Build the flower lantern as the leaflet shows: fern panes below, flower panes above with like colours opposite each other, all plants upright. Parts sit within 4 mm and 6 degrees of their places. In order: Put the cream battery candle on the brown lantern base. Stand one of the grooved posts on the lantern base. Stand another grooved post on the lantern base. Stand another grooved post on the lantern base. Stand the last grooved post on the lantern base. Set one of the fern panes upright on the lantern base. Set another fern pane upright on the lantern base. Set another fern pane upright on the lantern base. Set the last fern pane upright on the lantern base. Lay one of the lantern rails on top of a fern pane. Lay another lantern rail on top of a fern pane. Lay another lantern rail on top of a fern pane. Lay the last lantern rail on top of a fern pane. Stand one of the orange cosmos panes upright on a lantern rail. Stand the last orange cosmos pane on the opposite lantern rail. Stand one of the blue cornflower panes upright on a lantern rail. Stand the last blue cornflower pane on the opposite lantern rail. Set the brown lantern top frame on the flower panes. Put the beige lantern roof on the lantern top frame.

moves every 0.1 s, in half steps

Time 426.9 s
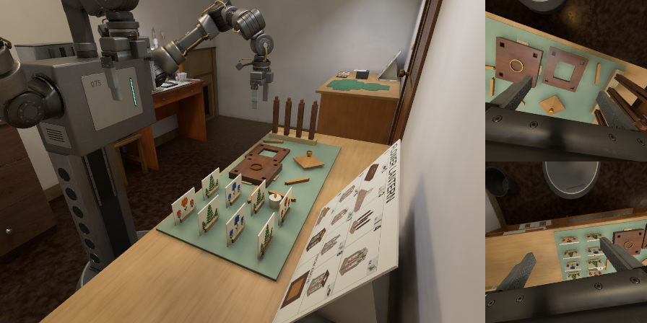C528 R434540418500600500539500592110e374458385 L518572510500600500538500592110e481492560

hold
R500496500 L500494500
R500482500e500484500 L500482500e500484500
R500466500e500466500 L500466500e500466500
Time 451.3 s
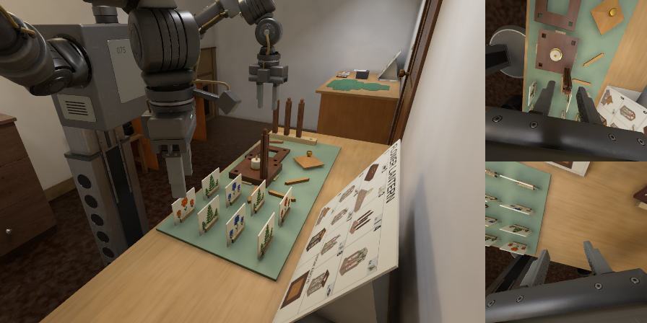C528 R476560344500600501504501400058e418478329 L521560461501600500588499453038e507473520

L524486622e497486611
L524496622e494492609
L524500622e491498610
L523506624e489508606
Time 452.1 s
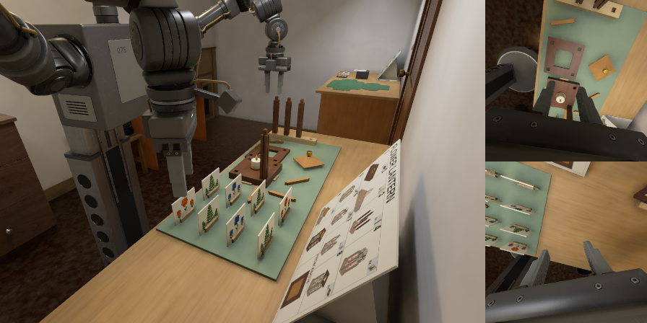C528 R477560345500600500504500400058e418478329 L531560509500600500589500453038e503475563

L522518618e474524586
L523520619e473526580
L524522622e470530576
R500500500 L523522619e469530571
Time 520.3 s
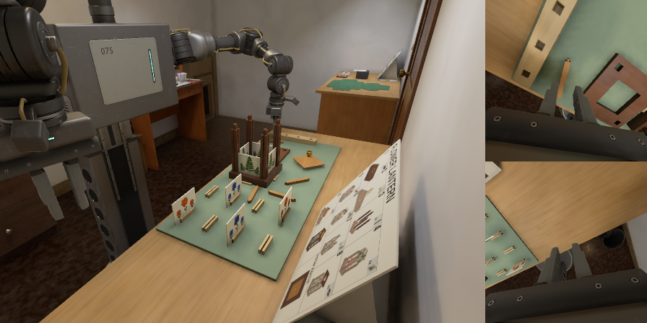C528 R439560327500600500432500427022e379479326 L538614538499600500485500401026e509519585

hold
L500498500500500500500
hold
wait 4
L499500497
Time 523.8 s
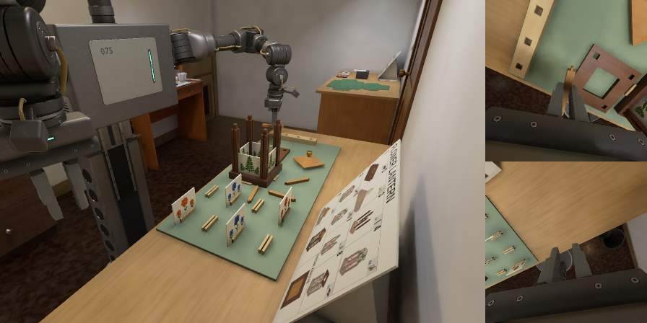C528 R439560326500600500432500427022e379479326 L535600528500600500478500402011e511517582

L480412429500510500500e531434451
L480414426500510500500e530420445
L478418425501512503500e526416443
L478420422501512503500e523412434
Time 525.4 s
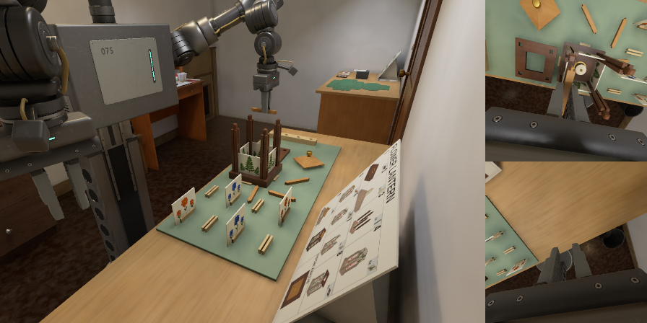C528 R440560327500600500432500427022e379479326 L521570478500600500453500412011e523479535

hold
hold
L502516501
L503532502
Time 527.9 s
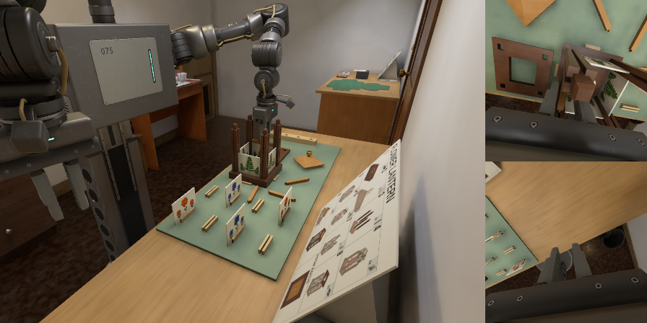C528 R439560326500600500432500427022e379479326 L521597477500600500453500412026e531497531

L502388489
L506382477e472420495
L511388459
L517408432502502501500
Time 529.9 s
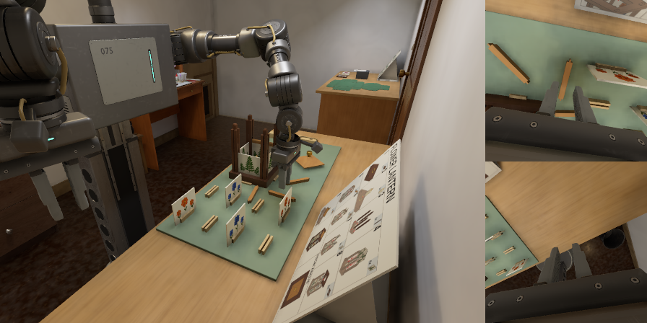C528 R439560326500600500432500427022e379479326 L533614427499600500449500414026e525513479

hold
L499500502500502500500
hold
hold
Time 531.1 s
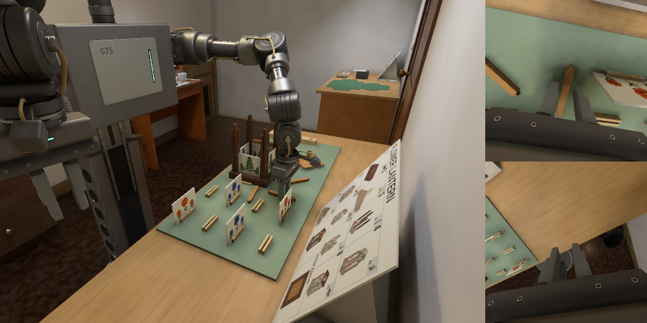C528 R439560326500600500432500427022e379479326 L533625427500600500449500414026e524521477

hold
L500500500500500500474
hold
hold
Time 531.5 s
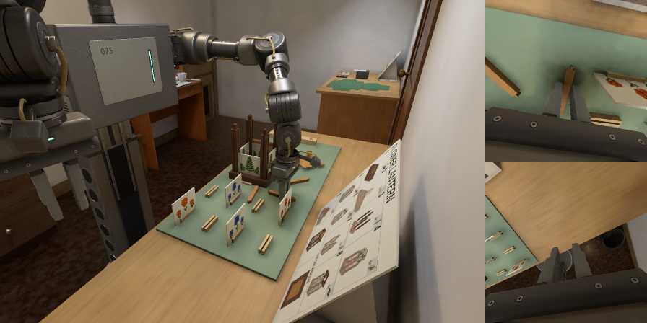C528 R439560326500600500432500427022e379479326 L533625427500600500449500414011e524521477

hold
hold
hold
L500470500
L500436500
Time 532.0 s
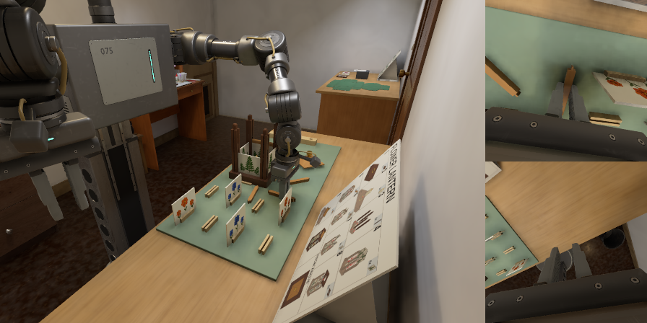C528 R439560326500600500432500427022e379479326 L533624427500600500449500414011e524520477

L500402500
L499388502
L499380502
L499380502e491414518
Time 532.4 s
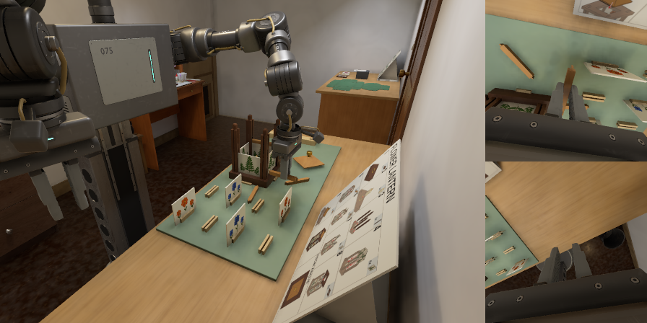C528 R439560326500600500432500427022e379479326 L533603427500600500449500414011e525506481

L494380506e487412520
L487380513
L474388528500498500500
L462398542
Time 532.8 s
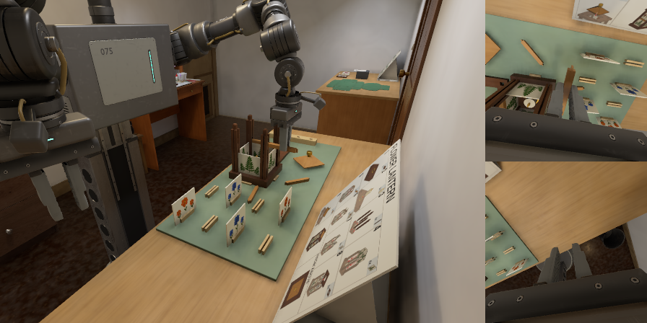C528 R439560326500600500432500427022e379479326 L531580429500600500449500414011e523489487

L445420560502496501500
L432442572502496501500
L423470583502494501500e506468574
L420492583e508482568
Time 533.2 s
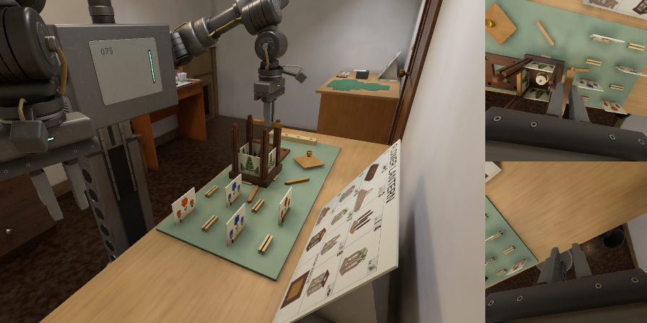C528 R439560326500600500432500427022e379479326 L519568442501600499452500413011e523480501

L432508572501496503500e507496551
L451514551
L472510527
L489506509
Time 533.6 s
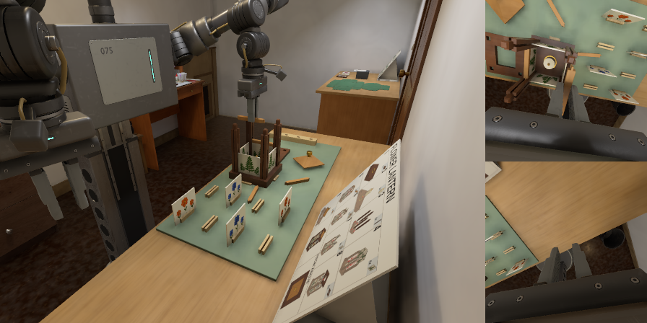C528 R439560327500600500432500427022e379479326 L508569453500600500453500412011e524479509

hold
hold
hold
hold
hold
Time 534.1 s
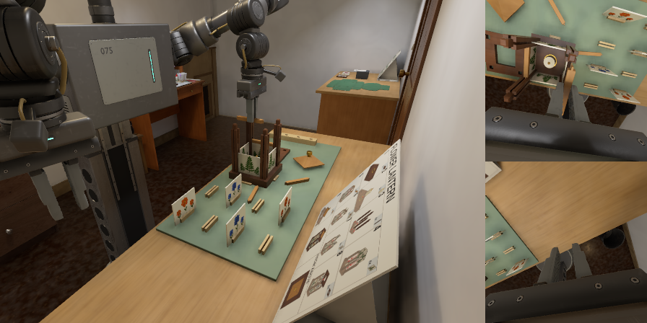C528 R439560326500600500432500427022e379479326 L508570453500600500453500412011e524480509

L499500502
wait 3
L500516500500498500500
L502532501
L500542500
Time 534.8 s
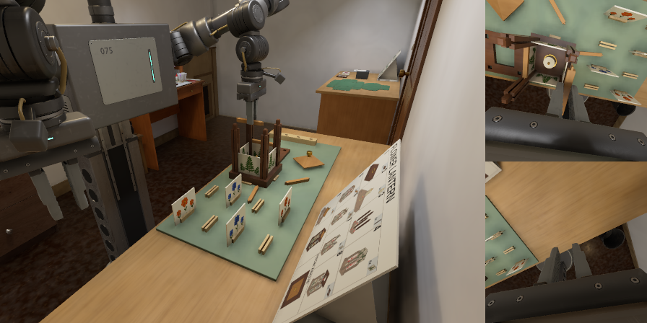C528 R439560326500600500432500427022e379479326 L508572453500600500454500411011e525482509

L500542500
L500546500
L499554502
L500572500
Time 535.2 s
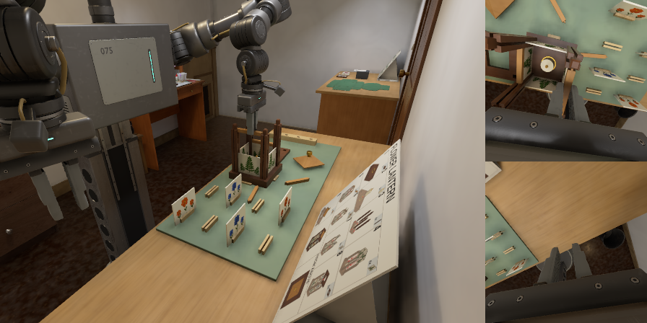C528 R439560326500600500432500427022e379479326 L508582453499600500454500411011e528488506

L500586500e514558476
L500584500
L500570500
L499546502
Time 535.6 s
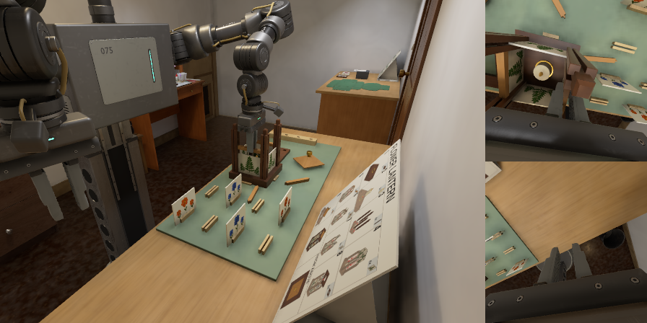C528 R439560326500600500432500427022e379479326 L508598453499600500454500411011e530499502

L499522502
hold
hold
hold
L500500500500500500515
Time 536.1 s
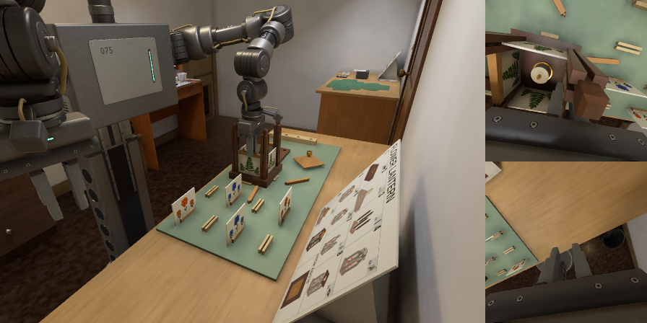C528 R439560326500600500432500427022e379479326 L508600453500600500454500411011e531502502

hold
hold
hold
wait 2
L500496500
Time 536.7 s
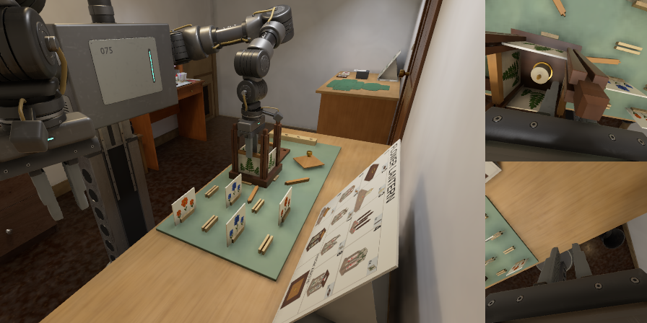C528 R439560326500600500432500427022e379479326 L508600453500600500454500411026e531502502

L500474500
L500444500
L500414500
L502398501501498498500e480422523
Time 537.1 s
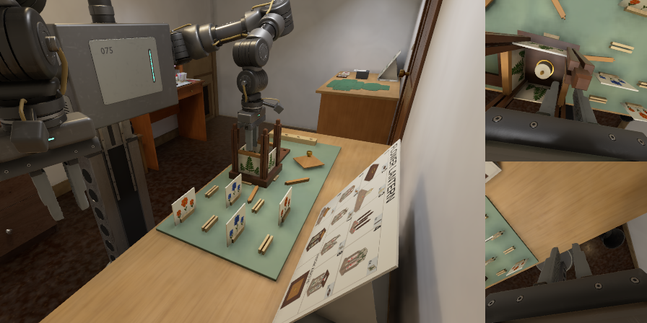C528 R439560326500600500432500427022e379479326 L508591453500600500454500411026e529495504

L510394499501486498500e476422525
L524400500500472500500e477432530
L545424497502464501500
L567452497502462501500
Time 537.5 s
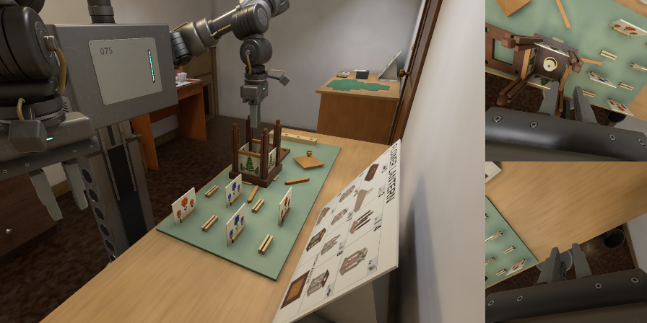C528 R439560326500600500432500427022e379479326 L512572453500600500468500405026e525482510

L585488495500460500500
L595516494500462500500
L595546494500464500500
L591564494500466500500
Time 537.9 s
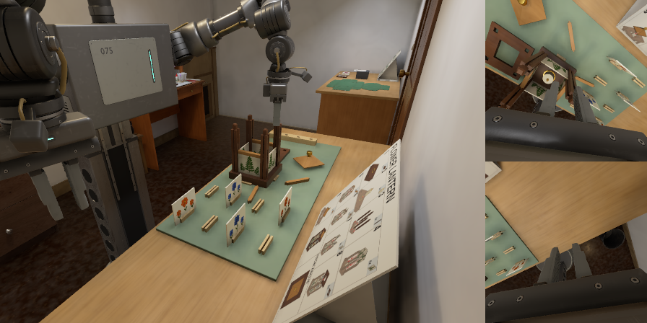C528 R439560326500600500432500427022e379479326 L530573452499600500493500400026e527485511

L580580496501468498500
L571590495499470497500
L558598496499474497500e516566477
L548604496498474499500e513568477
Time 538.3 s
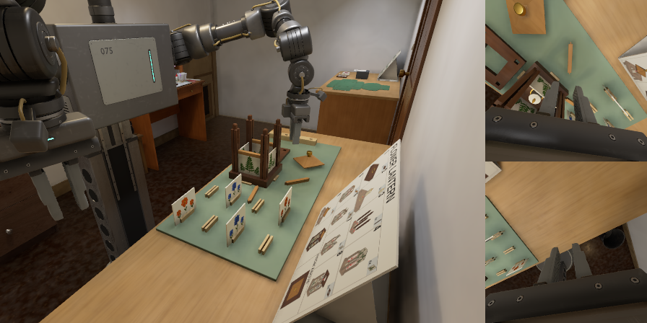C528 R439560326500600500432500427022e379479326 L544589451499600500514500401026e530497506

L536610497500476500500
L524608500499478497500
L513590499499482497500
L506568499499488497500
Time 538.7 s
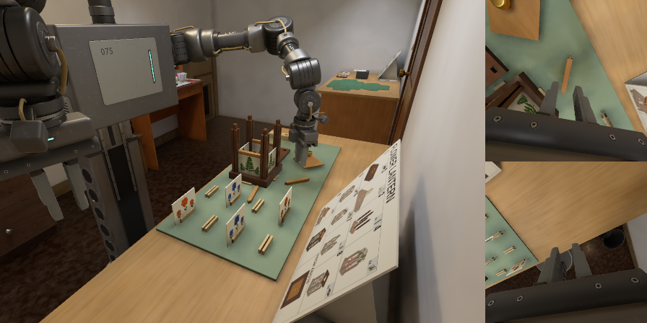C528 R439560326500600500432500427022e379479326 L550609451500600500529500404026e532511502

L500538500
L500514500498498499500
hold
L500498500500500500500
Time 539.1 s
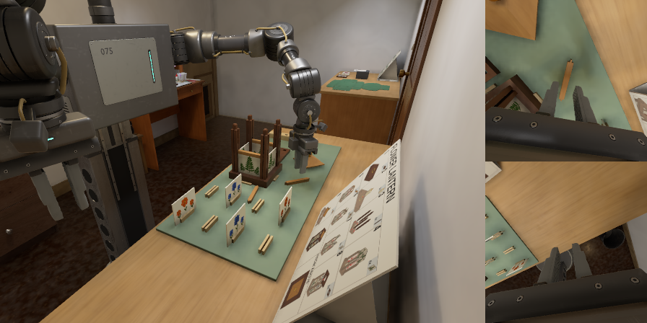C528 R439560326500600500432500427022e379479326 L550614451500600500532500405026e532515502

hold
L500510500
L500530500
L500548500
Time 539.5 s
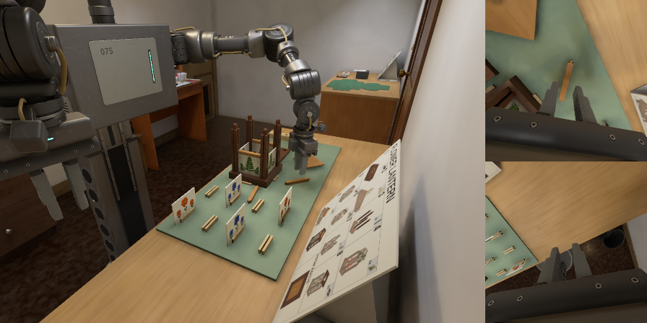C528 R439560326500600500432500427022e379479326 L550616451500600500531500405026e532516501

L500556500
L502546501
L500530500
L500512500
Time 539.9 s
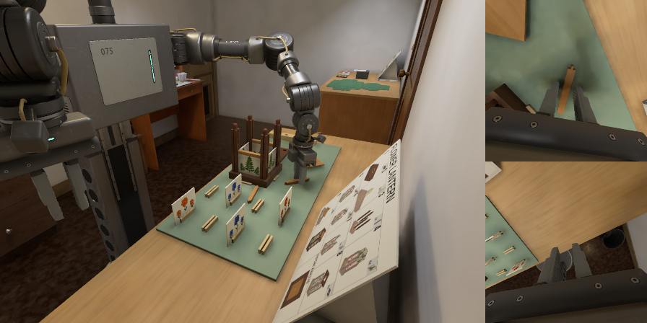C528 R439560326500600500432500427022e379479326 L550625451500600500531500405026e532522500

hold
hold
L500500500500500500474
hold
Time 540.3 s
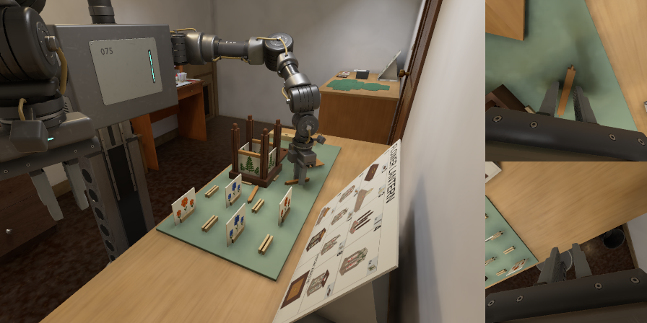C528 R439560326500600500432500427022e379479326 L550625451500600500531500405026e532523499

hold
hold
hold
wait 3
L500468500
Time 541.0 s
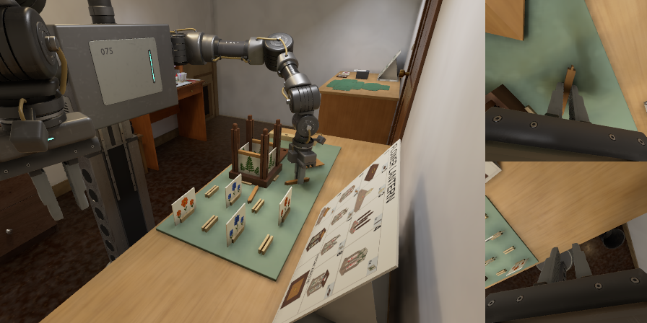C528 R439560326500600500432500427022e379479326 L550626451500600500531500405011e532523499

L500436500e502452511
L500402500e500426514
L499388502
L499378502500496500500
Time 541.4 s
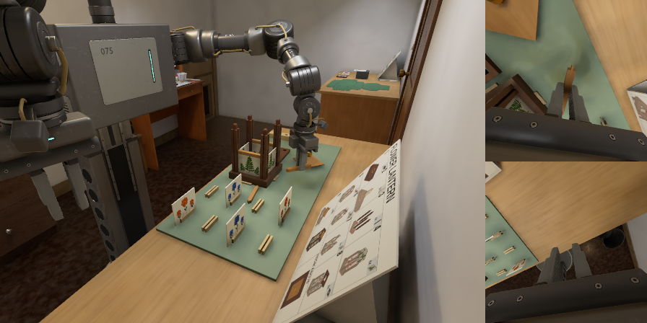C528 R439560326500600500432500427022e379479326 L550609451500600500531500405011e532511502

L499376502502492501500
L493378503502482501500
L487380505502472501500e485426519
L473388511500464500500e480418523
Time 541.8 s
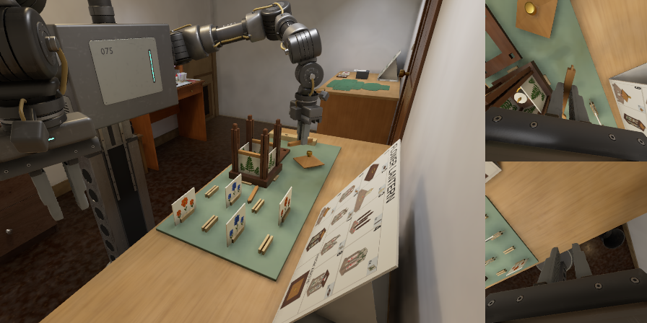C528 R439560326500600500432500427022e379479326 L549585451500600500542500409011e530497506

L464402517500460500500e478422529
L454426522500460500500e479434532
L447448525501458503500e483452532
L442470526501458503500e489470534
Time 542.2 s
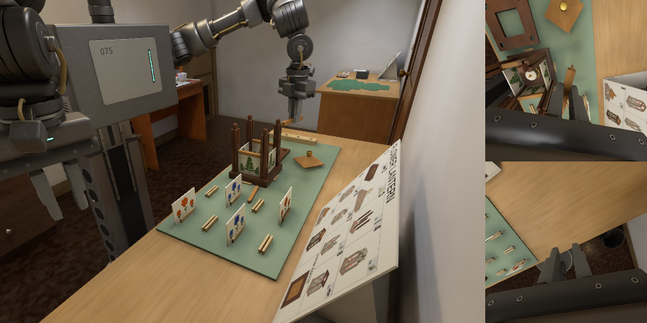C528 R439560326500600500432500427022e379479326 L541569455501600500565499424011e526483513

L443486524501458503500e492478530
L446498524500458500500e493482524
L451506523500460500500e495488521
L459510518500468500500
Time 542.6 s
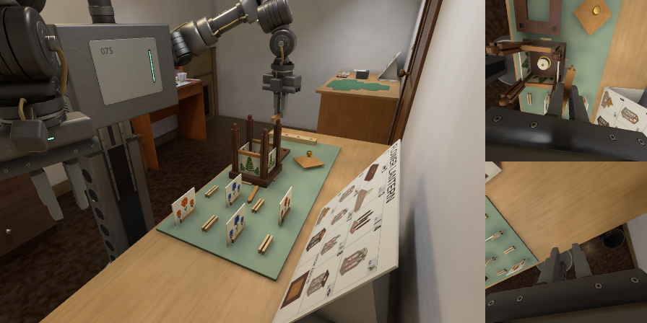C528 R439560326500600500432500427022e379479326 L530568460501600500584499445011e525479518

L469510513499478502500
L483508508
hold
hold
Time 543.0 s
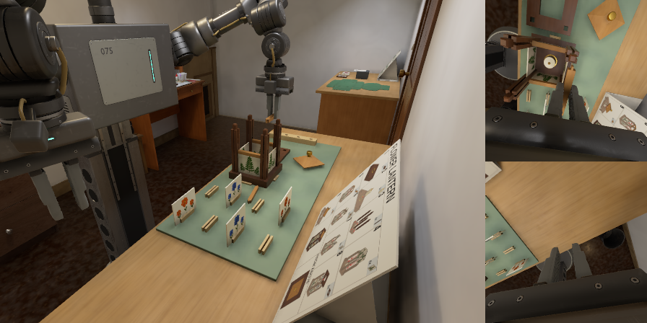C528 R439560326500600500432500427022e379479326 L526570462500600500588500453011e525480520

hold
L498514499
L500530500
L500540500
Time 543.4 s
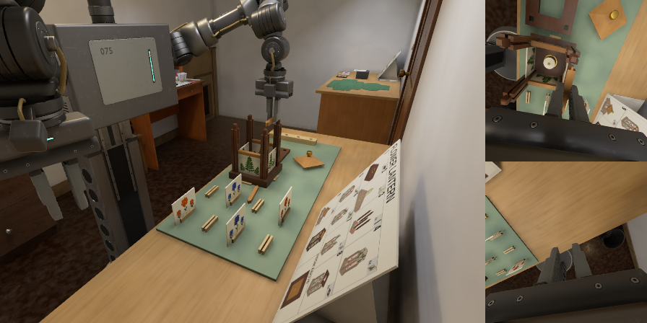C528 R439560326500600500432500427022e379479326 L526573461500600500588500453011e526482520

L502542501
L500546500500498500500
L500556500
L498572499500500500500
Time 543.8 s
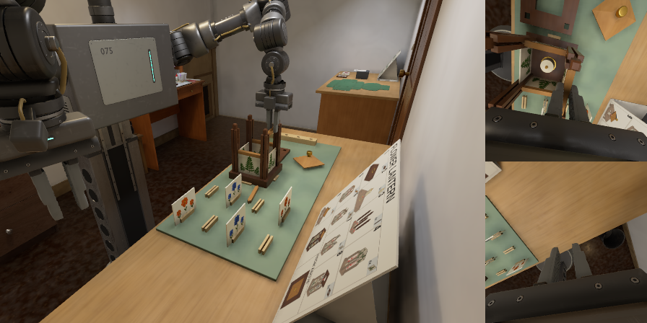C528 R439560326500600500432500427022e379479326 L526583461500600500589500454011e529488518

L500586500e517552482
L499584502e514550483
L500570500e512546486
L500544500e507530493
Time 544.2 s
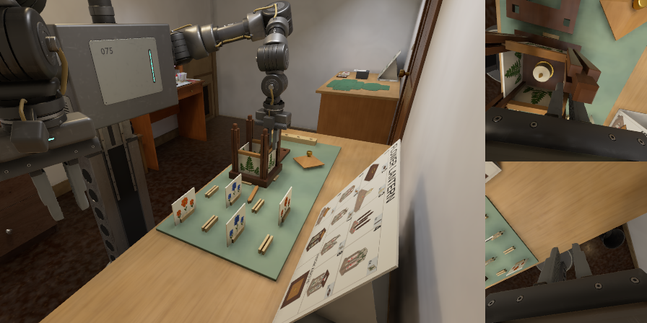C528 R439560326500600500432500427022e379479326 L526599461500600500589500454011e531498514

L500520500
L499506502
hold
hold
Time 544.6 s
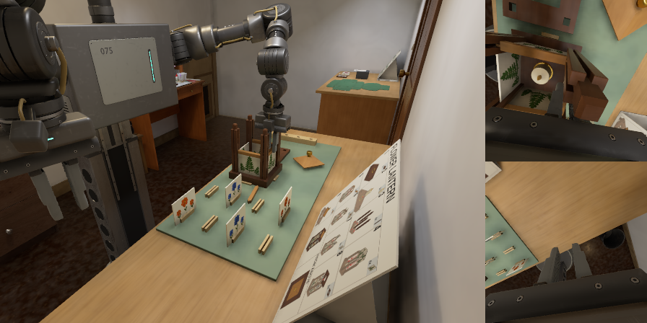C528 R439560326500600500432500427022e379479326 L526600462500600500589500454011e532500514

hold
L500498500500500500515
hold
hold
hold
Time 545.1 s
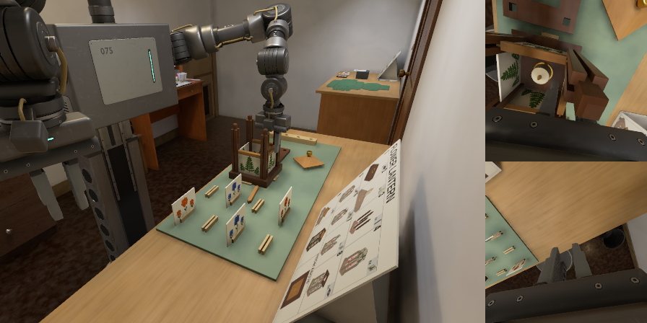C528 R439560326500600500432500427022e379479326 L526600462500600500589500454026e532500514

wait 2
L500486500
L500458500500502500500
L498432499500512500500
L498422499500528500500
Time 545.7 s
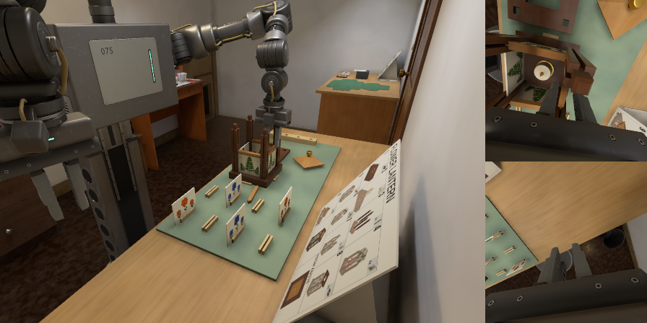C528 R439560326500600500432500427022e379479326 L526593461500600500587500451026e531495516

L498424496500538500500
L496428495500542500500e481444504
L497434493502542501500
L496438492502542501500
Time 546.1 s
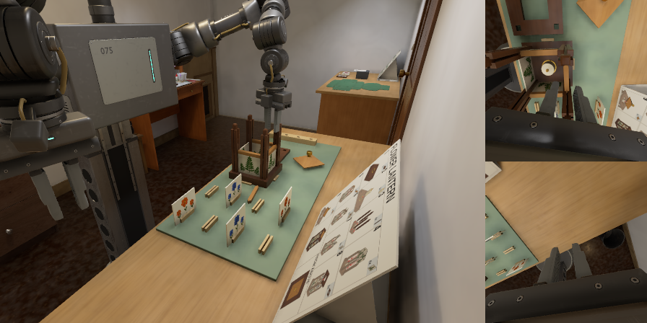C528 R439560326500600500432500427022e379479326 L525580461500600500573500432026e527485517

L493444488500542500500
L492448487500542500500
L493452486500544500500
L493456486500542500500
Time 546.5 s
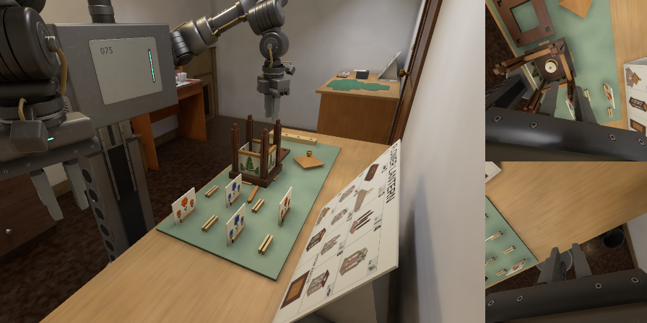C528 R439560326500600500432500427022e379479326 L524568458500600500548500412026e524478516

L492462483500542500500
L491466482500542500500
L489472481500542500500e483474482
L489476481500542500500e482474481
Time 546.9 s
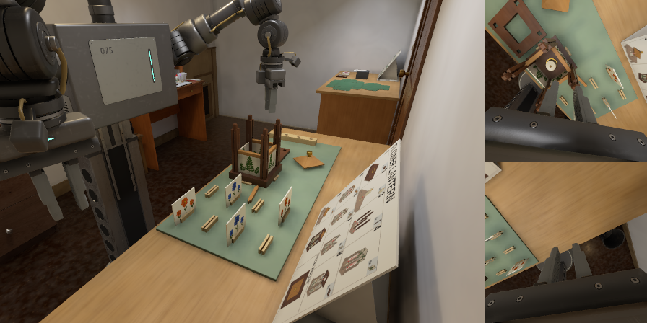C528 R439560326500600500432500427022e379479326 L522561455500600500520500402026e521473514

L487480479500542500500
L487486479500542500500
L487490477500542500500
L488494478500544500500
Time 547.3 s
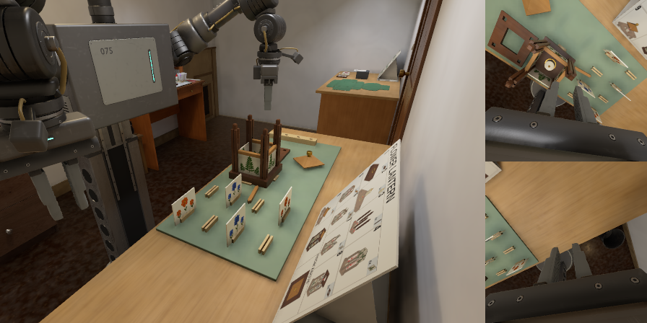C528 R439560326500600500432500427022e379479326 L520558450500600500492500400026e519470510

L488498475500544500500
L487502477500542500500
L487508477500542500500
L487510477500542500500
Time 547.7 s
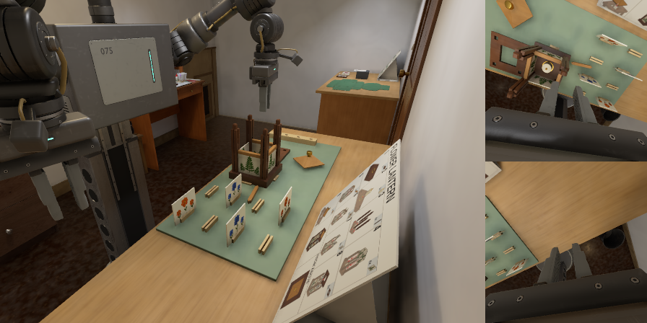C528 R439560326500600500432500427022e379479326 L517559446500600500463500407026e518469505

L487514477500542500500
L487518477500542500500e495500472
L487524477500542500500e495502472
L487528477500542500500
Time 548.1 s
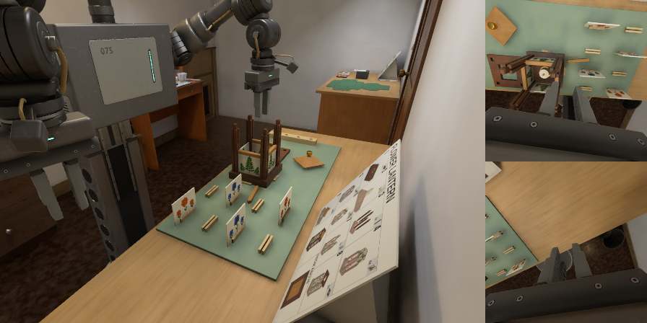C528 R439560326500600500432500427022e379479326 L515561442500600501441500419026e516469499

L488530478499542502500
L488534478499542502500
L490538479498542499500
L487542479498542499500
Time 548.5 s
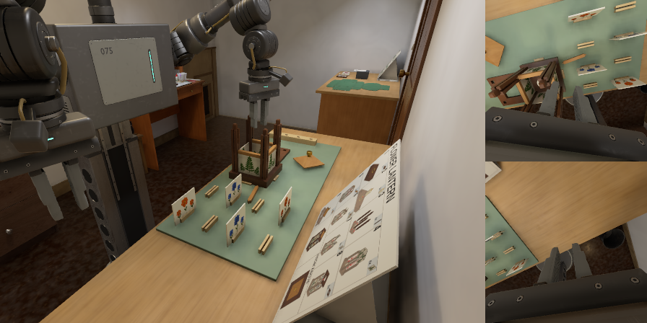C528 R439560326500600500432500427022e379479326 L512569437500600500418500443026e517473493

L488544482500542500500
L488548482500542500500
L490552483500542500500
L491556484500542500500
